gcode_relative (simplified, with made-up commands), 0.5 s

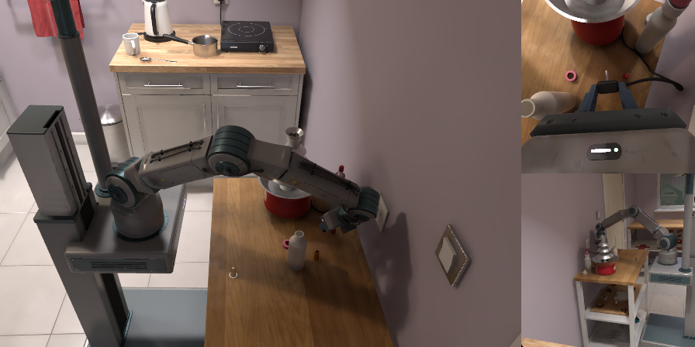R 633 -40 109, -18 51 -84, 90 43 7, 39. Base. Camera 383 -883 975, 3 78 -63, 100 -1 4

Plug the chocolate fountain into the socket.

G91 G1 X7.9 Y-6.8 Z12.8 A5.2 B9.1 C-18.0 S28.9
